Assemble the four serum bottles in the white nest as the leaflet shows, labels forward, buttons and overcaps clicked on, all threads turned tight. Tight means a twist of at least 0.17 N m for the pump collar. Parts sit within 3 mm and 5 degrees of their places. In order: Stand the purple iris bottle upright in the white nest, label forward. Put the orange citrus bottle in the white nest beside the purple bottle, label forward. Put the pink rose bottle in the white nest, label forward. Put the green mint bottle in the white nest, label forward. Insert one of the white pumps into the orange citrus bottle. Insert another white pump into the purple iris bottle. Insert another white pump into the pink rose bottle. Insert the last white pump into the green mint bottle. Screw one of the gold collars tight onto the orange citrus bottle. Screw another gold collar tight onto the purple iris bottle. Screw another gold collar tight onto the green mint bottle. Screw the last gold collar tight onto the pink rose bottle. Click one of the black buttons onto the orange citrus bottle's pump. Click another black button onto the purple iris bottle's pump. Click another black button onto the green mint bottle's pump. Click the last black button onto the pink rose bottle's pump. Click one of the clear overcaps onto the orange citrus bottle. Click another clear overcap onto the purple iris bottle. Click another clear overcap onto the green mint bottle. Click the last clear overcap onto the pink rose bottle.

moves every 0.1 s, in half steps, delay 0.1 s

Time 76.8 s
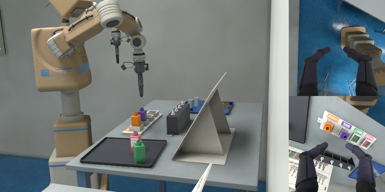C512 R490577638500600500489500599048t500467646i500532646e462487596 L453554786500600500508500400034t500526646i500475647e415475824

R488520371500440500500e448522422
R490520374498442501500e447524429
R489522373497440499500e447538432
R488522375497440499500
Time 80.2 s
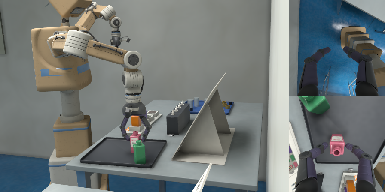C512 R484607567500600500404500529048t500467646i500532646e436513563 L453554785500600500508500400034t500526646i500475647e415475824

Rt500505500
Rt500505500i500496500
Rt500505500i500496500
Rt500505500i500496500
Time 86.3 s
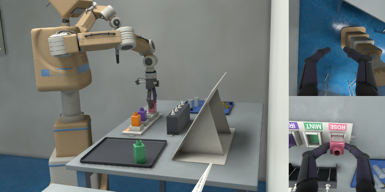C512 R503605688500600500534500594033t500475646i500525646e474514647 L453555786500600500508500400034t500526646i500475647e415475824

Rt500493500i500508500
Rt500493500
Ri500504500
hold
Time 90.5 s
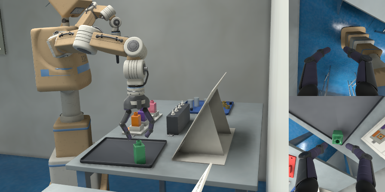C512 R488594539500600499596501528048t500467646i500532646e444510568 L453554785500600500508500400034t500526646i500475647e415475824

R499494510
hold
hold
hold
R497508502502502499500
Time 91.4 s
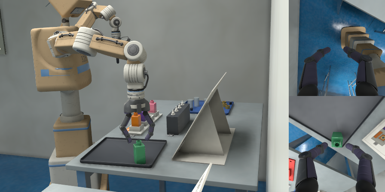C512 R487601540500600500597500526048t500467646i500532646e444514568 L453554785500600500508500400034t500526646i500475647e415475824

R499532503
R498516504
hold
hold
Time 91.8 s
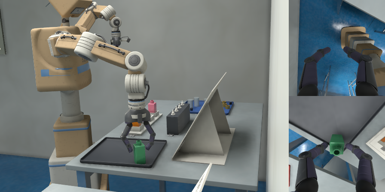C512 R488607540500600500597500526048t500467646i500532646e445516568 L453554785500600500508500400034t500526646i500475647e415475824

hold
R498496501t500505500i500495500
hold
hold
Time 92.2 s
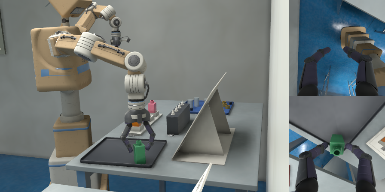C512 R488607540500600500597500526042t500471646i500529646e445516568 L453554785500600500508500400034t500526646i500475647e415475824

Rt500505500i500496500
Ri500496500
Rt500504500i500496500
Rt500502500i500496500
Rt500503499i500496499
Rt500508498i500489497
Rt500513496i500482494
Rt500513496i500481494
Rt500514496i500480494
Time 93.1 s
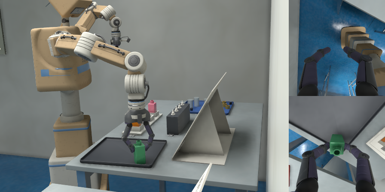C512 R488607540500600500597500526030t500476646i500523646e445516568 L453554785500600500508500400034t500526646i500475647e415475824

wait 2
R496476509500492500500
R499454522500482500500
R500436551500466500500
R501426582500452500500
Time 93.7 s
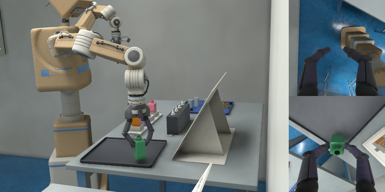C512 R488601542500600500594500534030t500477646i500524647e443514567 L453554785500600500508500400034t500526646i500475647e415475824

R505428608500440500500
R505440617500434500500
R507448628500430500500
R507456628501432502500e524464521
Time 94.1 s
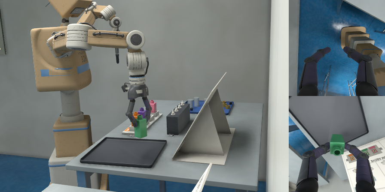C512 R489588565501600499570500572030t500477646i500524647e438507564 L453554786500600500508500400034t500526646i500475647e415475824

R506464630501430502500e534454531
R506466635501428502500
R505472636501428502500
R506476638504428502500e555458559
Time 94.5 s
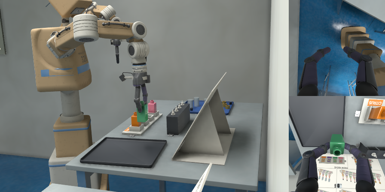C512 R492580595501600498520501598030t500477646i500524647e446498572 L453554786500600500508500400034t500526646i500475647e415475824

R506480635504428502500e556454569
R506484638503428501500e559462579
R504490639501428502500e561474585
R506494635503428501500e558482591
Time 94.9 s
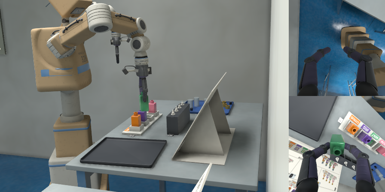C512 R493578619501600499475501597030t500477646i500524647e454491583 L453554786500600500508500400034t500526646i500475647e415475824

R506500635503428501500e554488601
R505508633503430501500e548496604
R506518630502430499500e546512607
R507530628502430499500
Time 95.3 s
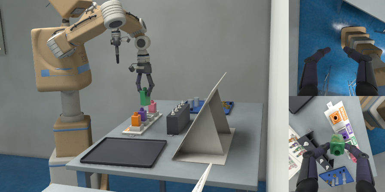C512 R495579648500600500430500571030t500477646i500524647e465488603 L453554786500600500508500400034t500526646i500475647e415475824

R505552604502438499500
R503570581502448499500
R500568544502468499500
R499554514502486499500
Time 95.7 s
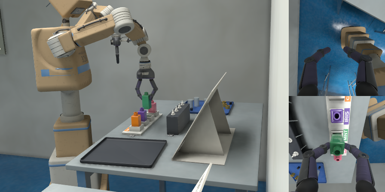C512 R496593669500600499406500535030t500477646i500524647e474497627 L453555786500600500508500400034t500526646i500475647e415475824

R498528497
R499508494
hold
hold
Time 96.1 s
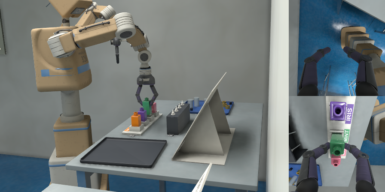C512 R496597669500600500406500533030t500477646i500524647e474499627 L453554786500600500508500400034t500526646i500475647e415475824

hold
hold
R499496494
R498498492
hold
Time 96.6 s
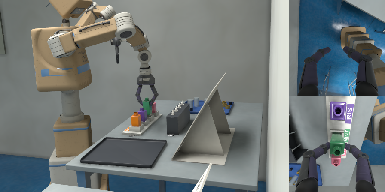C512 R496597669500600500406500534030t500477646i500524647e474499626 L453555786500600500508500400034t500526646i500475647e415475824

R498498497
hold
hold
R497504499
R496514500500498500500
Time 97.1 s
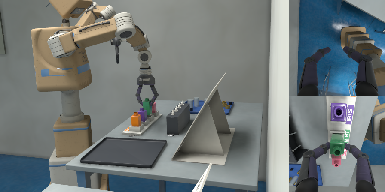C512 R496597669500600500406500534030t500477646i500524647e474500626 L453555786500600500508500400034t500526646i500475647e415475824

R497522499
R497528499
R496526498
R498520497
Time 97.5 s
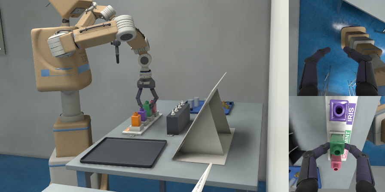C512 R496602669500600500406500533030t500477646i500524647e475503627 L453555786500600500508500400034t500526646i500475647e415475824

R498510497
hold
hold
Rt500506498i500489497
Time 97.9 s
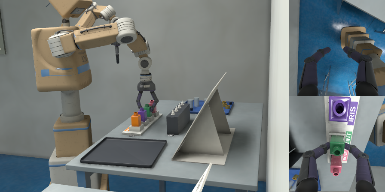C512 R496605669500600500406500533030t500477646i500524647e475505627 L453555786500600500508500400034t500526646i500475647e415475824

Rt500501500i500499500
Rt500498500i500502500
Rt500496500i500504500
Rt500492500i500508500
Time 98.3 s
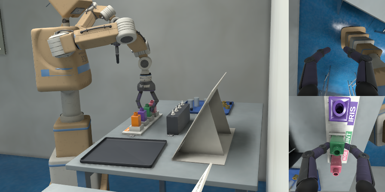C512 R496605669500600500406500533034t500475646i500525647e475505627 L453555786500600500508500400034t500526646i500475647e415475824

Rt500492500
Rt500495500i500505500
Rt500499500i500502500
hold
hold
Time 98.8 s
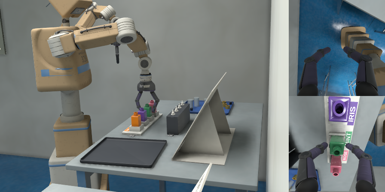C512 R496605669500600500406500533049t500467646i500532647e476505627 L453555786500600500508500400034t500526646i500475647e415475824

R497486499
R497466499
R501444495
R509428488e488452491
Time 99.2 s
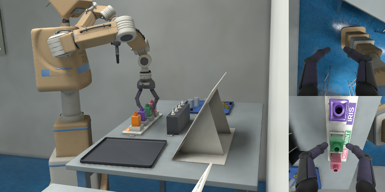C512 R496599669500600500406500533048t500468646i500532647e475501626 L453555786500600500508500400034t500526646i500475647e415475824

R529430470e488454486
R558446444e490470483
R580464423
R592480415e503512494
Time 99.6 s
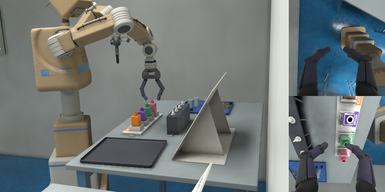C512 R505588661500600500406500533048t500468646i500532647e473494623 L453555786500600500508500400034t500526646i500475647e415475824

R595490413e510532506
R587502415e515546526
R574510427e515554542
R550514450e511554547
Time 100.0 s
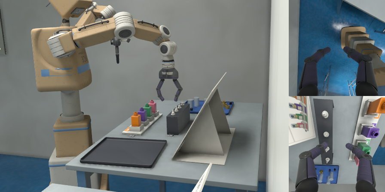C512 R525587643499600501406499533048t500468646i500532647e474499623 L453554786500600500508500400034t500526646i500475647e415475824

R530512471e510548541
Re502524524
R498500497
hold
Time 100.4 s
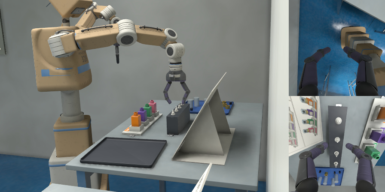C512 R531589638500600500405500533048t500468646i500532647e476507630 L453554786500600500508500400034t500526646i500475647e415475824

hold
hold
hold
R491498501
hold
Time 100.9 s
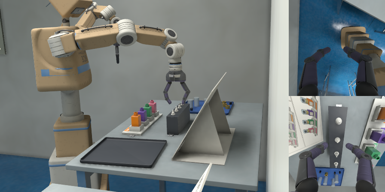C512 R531589638500600500405500533048t500468646i500532647e476507629 L453555786500600500508500400034t500526646i500475647e415475824

R493498500
hold
hold
R494512497t500511500i500489500
R494526497t500512500i500488500
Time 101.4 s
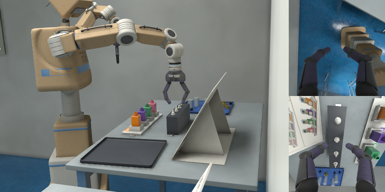C512 R530590638500600500406500533045t500470646i500531647e476507629 L453554786500600500508500400034t500526646i500475647e415475824

R494534497t500511500i500488500
R495534499t500504499i500494498
R495522499t500502500i500496500
R496506498t500505499i500493498
